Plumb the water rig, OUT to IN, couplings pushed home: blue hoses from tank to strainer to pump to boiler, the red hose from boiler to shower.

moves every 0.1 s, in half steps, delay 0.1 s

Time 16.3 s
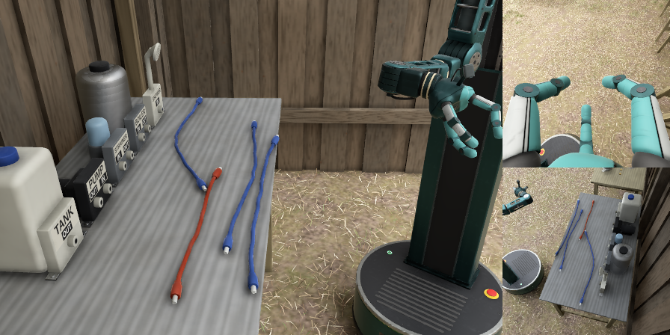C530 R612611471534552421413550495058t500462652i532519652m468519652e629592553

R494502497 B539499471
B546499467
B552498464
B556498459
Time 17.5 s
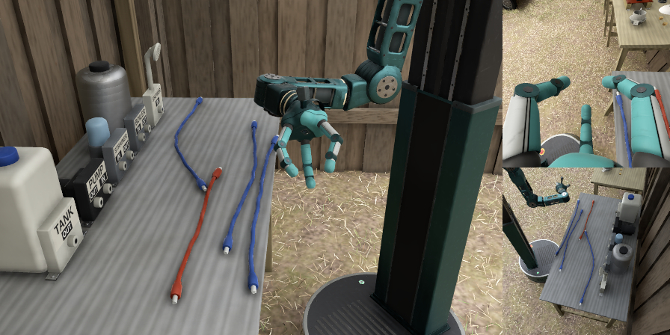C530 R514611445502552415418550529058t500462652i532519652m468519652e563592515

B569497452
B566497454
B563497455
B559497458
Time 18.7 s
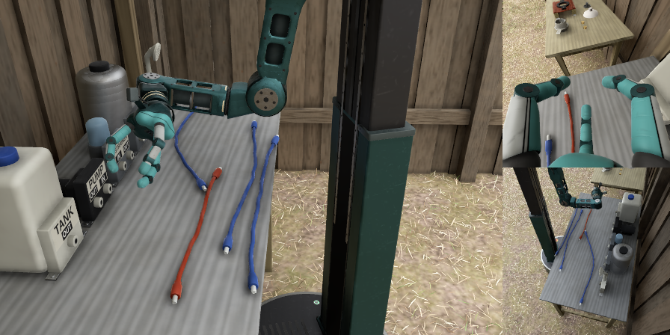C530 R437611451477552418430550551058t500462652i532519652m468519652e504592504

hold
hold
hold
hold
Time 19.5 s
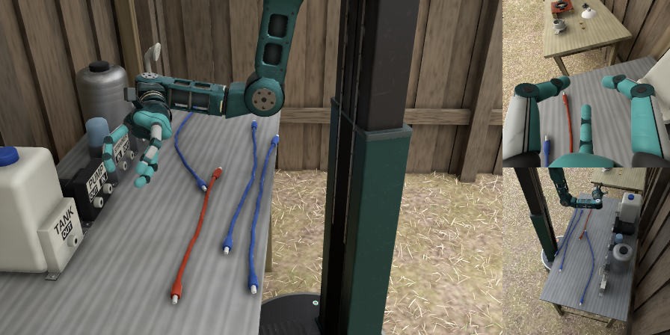C530 R437611452476552418431550552058t500462652i532519652m468519652e504592504

R501504506502502512500 B500500500
R498510512504502525500
R497514518507502531500
R497516522509502536500
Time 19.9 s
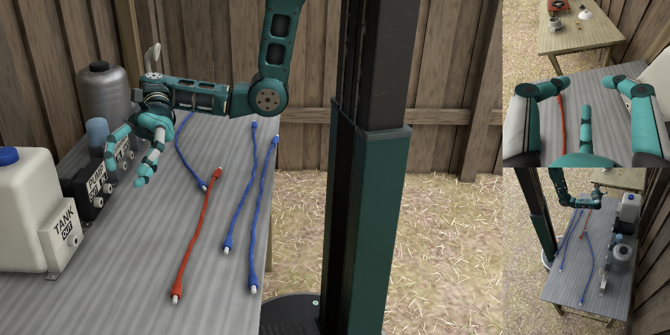C530 R436613454468550420425538554058t500462652i532519652m468519652e507593504

R498516524508502538500
R498516524509500536500
R498516526511500536500
R498518528513500536500
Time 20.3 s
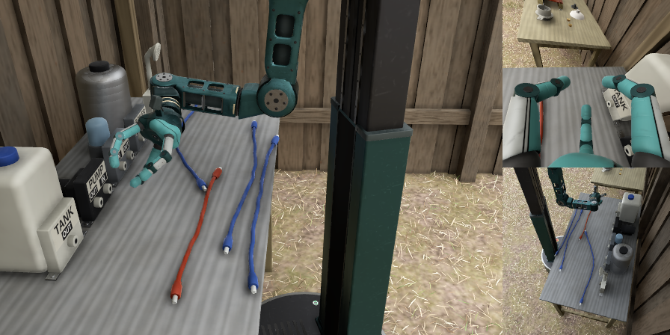C530 R435617460453544424418509556058t500462652i532519652m468519652e512593504

R495518532513498536500
R495518534513496536500
R496518536515496535500
R498518536515496535500
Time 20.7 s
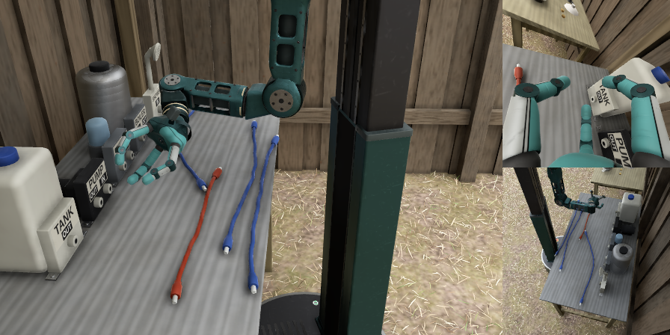C530 R434620467445538426417485554058t500462652i532519652m468519652e515593504

R498518540515494535500
R497520542517492533500
R497520544517492533500
R497520548517490533500
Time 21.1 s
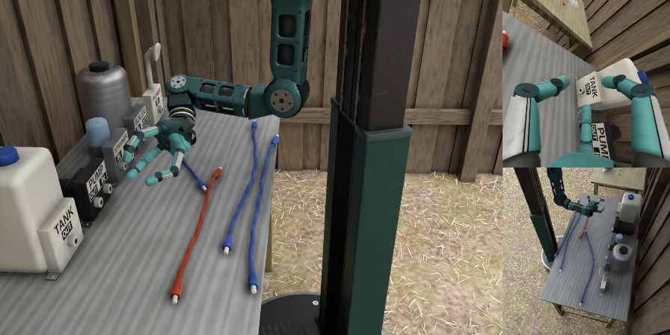C530 R434624476440532427422458546058t500462652i532519652m468519652e516593503

R498520552519488531500
R500520555519488531500
R501520557520488529500
R503520559522486528500
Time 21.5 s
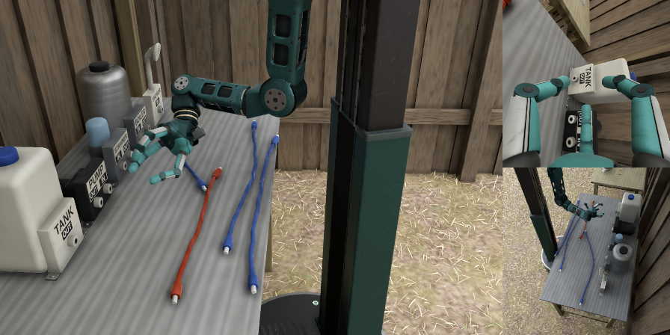C530 R434629489440528425432433530058t500462652i532519652m468519652e514593505

R505520561522484526500
R506522566523482524500
R509522570523480522500
R513522573526478518500
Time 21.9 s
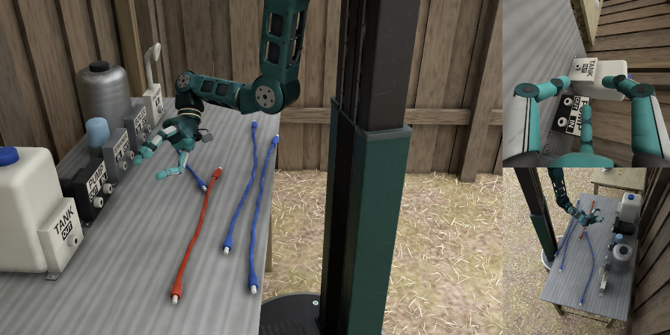C530 R435633502445529422441420512058t500462652i532519652m468519652e509593509

R517522573526476514500
R519522574525474510500
R523520574525472506500
R529520573526470500500
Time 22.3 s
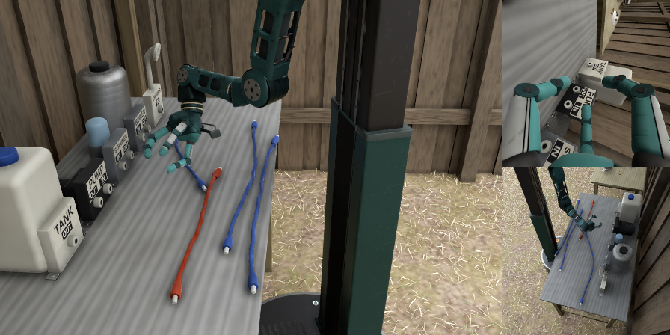C530 R440638518457540419448416486058t500462652i532519652m468519652e503591517

R532522566525472494500
R533522558522472489500
R535526548521474483500
R535528538518478474500
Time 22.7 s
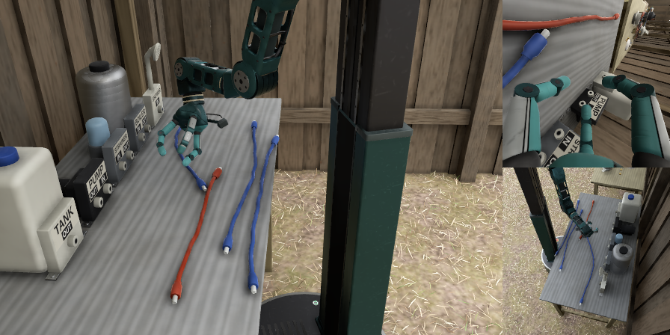C530 R448644531477555420448424462058t500462652i532519652m468519652e497588523

R533532523515484470500
R531532511513488466500
R528530502512490463500
R527528498509492465500
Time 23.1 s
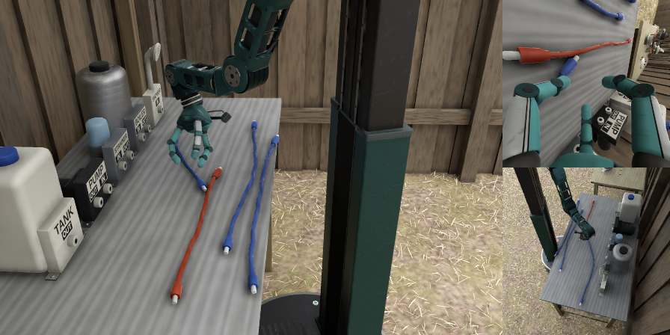C530 R455651534500565424436442450058t500462652i532519652m468519652e491586526

R525524498509494469500
R521518497508496473500
R510508498506498485500
R504502499503500494500
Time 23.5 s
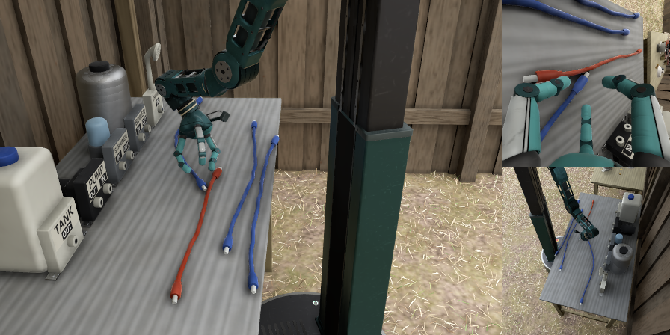C530 R460655534515568428428458445058t500462652i532519652m468519652e487584527

R500500500
hold
hold
hold
R492520489500492498500t500505500i495497500m505497500
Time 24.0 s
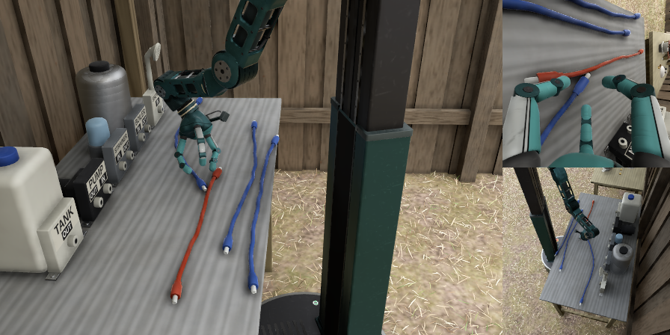C530 R460655534515568428428458445058t500462652i532519652m468519652e487584527

R485540479501486494500t500511500i491495500m509495500
R487548480503488494500t500512500i490494500m510494500
R492544489502494498500t500512500i490494500m510494500
R499528496t500512500i490494500m510494500
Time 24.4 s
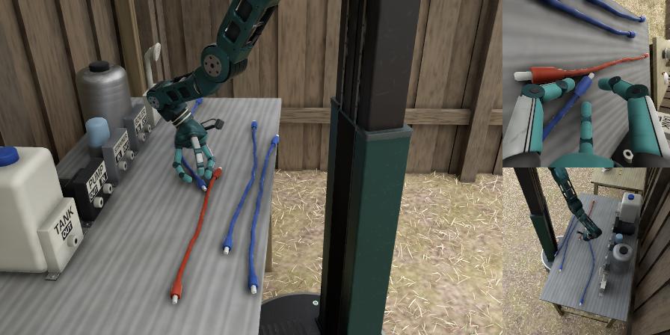C530 R458663530524568430431461439031t500479651i522513653m479512652e477578530

R500518498t500509502i489494500m510494501
Rt500499502i497498500m501499501
Rt500498499i496498497m503498498
Rt500503496i491495493m509495494
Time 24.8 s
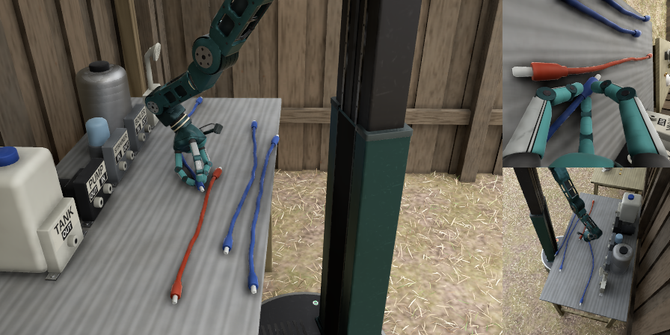C530 R458663531523568430432460439017t500485652i516509653m484509652e475577531

Rt500505496i488493492m512493493
hold
hold
hold
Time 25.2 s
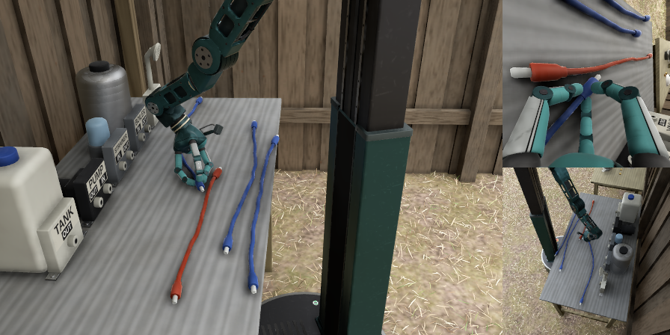C530 R458664530523567430431460439016t500485649i515509650m485509651e475577531

R500508498
R500500498
R500486498
R500470498t500506497i491495495
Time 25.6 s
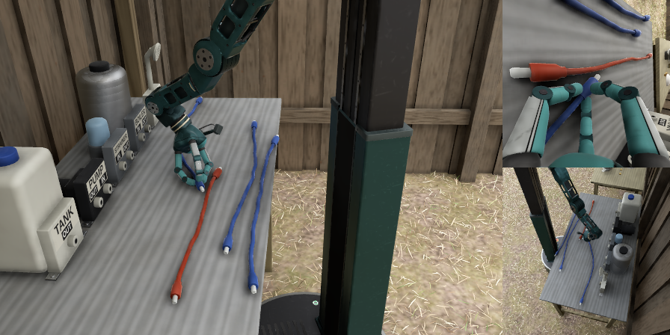C530 R457663530523568430431461439014t500484650i512507649m485508651e477579529

R502460500t500507497i495497497
R504472499t500504499i501500501m506496497
Rt500505498m506495496
R500498500t500506497i499499500m508494495
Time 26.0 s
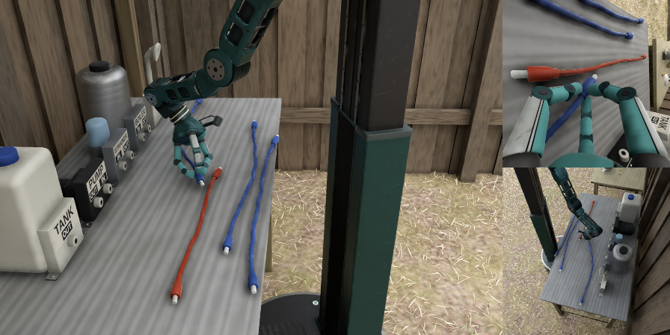C530 R458657530523568431431461439014t500484651i511507649m485508651e482583526

Rt500508496i497498498m509493494
Ri496497498m509492494
Ri497497498m509492494
Ri497497499m509492495
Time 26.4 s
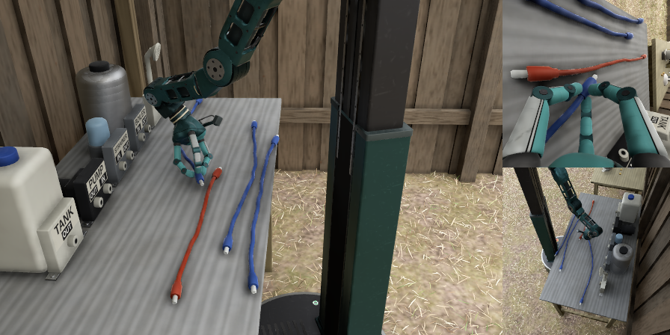C530 R458657530523568430431461439013t500484650i511506649m486508650e482582526

R494492501496498501500t500508496i497497499m509492495
R483474505487496506500i497497499m509491495
R469464501478502509500i498497499m509491494
R460466486476514510500i498497499m509490494
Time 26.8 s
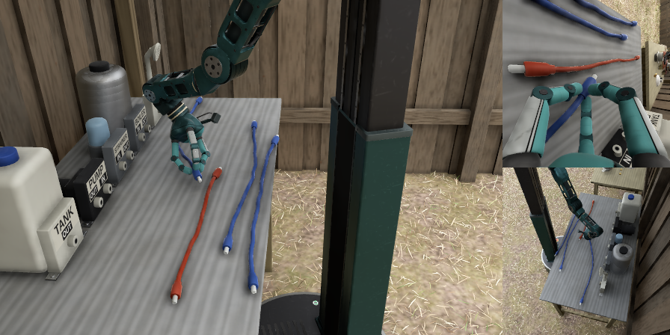C530 R453651530519561423433451444013t500484650i511506649m486508651e479580529

R460476471476524508500t500505498i503500501m504493497
R463490462479530505500i503500501m504493496
R466498456479534503500i503500501m504492496
R467500454482536501500t499506497i502500501m504492496
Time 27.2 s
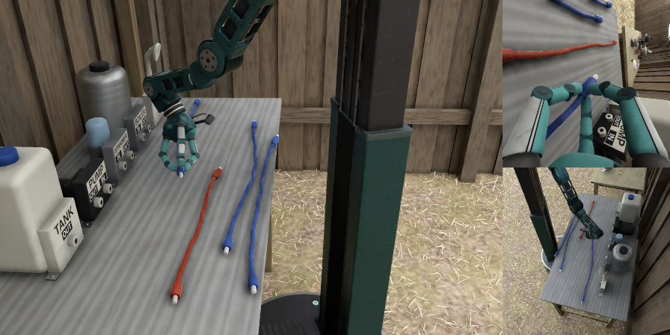C530 R444649521498549413425442469015t500484650i513507650m485508650e478578532

R471500455484536500500i502499501m504492497
R473502453486536496500t499507497i500499500m505492497
R477502450488538496500t499507496i498497499m506491496
R480500448491538495500t499506497i501499500m504492496
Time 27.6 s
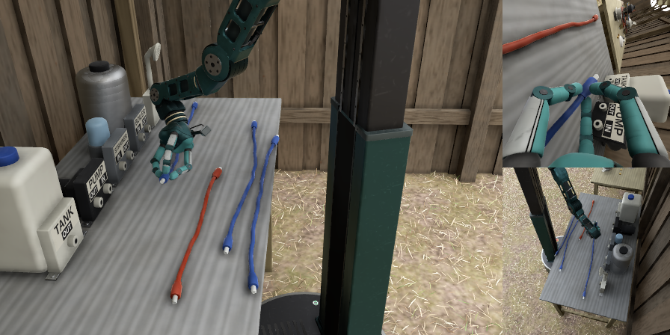C530 R438649512478541412419442493015t500484650i513507650m485509651e483582528

R482500449491536495500i501499500m505491496
R482498449491536495500i502499500m504492496
R484500449493538493500t499507497i500498500m506491496
R486500449493538491500t499506497i501498500m505491496
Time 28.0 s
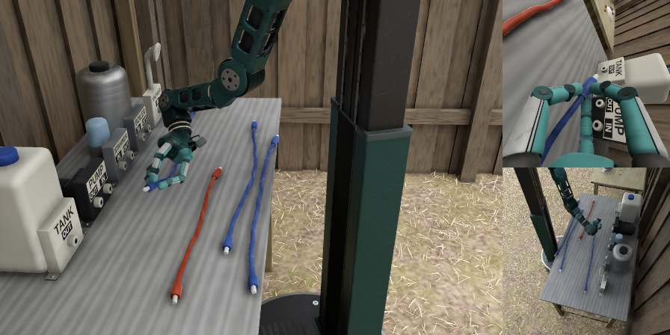C530 R434649501457538418418446518015t500485650i513508650m485509650e494589519

R486500447493538491500t499507496i499497499m507490495
R486500447495538493500t499508495i497497498m508489494
R488500448497538491500t499509496i497496498m509489494
R490500448497538491500t499509496i497496499m509489494
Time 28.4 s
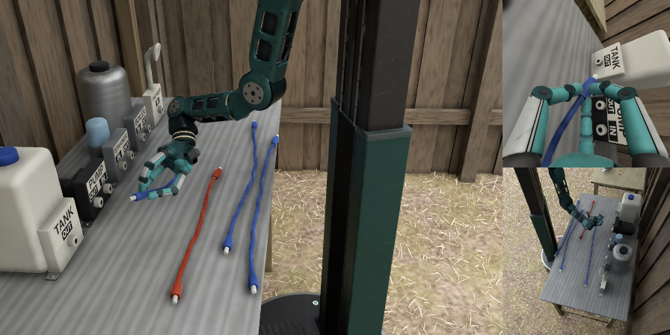C530 R430649489436540434424453545014t500485650i512507650m485509650e506592509

R490500448497538491500t499509496i498497499m508489494
R490498450497538491500t499509496i498497499m508489494
R492498450499538492500t499509496i498497499m508488494
R492500448501538492500i498497499m508488494
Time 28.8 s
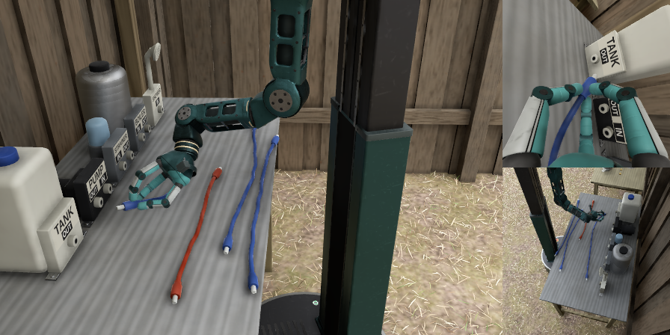C530 R427649479423544454437458565014t500485650i512507650m485509650e519593502

R490500448501538492500t499509495i498497498m508488493
R490500448501538492500t499509495i499497499m508488494
R490500448501538492500t499509495i499497499m508488494
R490500450501538494500t499509495i499497499m508488494
